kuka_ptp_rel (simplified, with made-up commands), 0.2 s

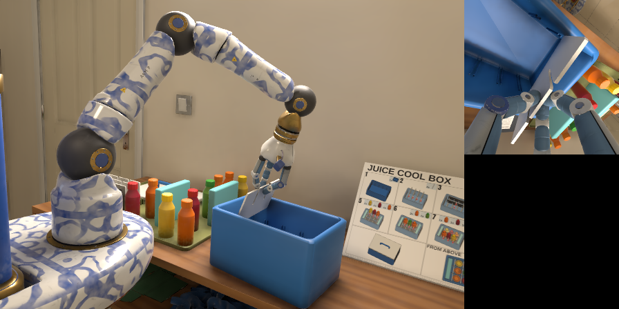R joints 7 34 -46 98 40 76 -154, 434 -219 220, 6 34 -94, 3 94 34, 0, tips 0 -9 146, 5 4 145, -6 4 145. Torso joints 585. Base. Camera -398 -620 493, 84 51 -20, 53 -85 6

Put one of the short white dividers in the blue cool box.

PTP_REL {A1 4.84, A2 4.00, A3 2.23, A4 -1.84, A5 3.56, A6 3.06, A7 -1.15}
GRIP(29.6)
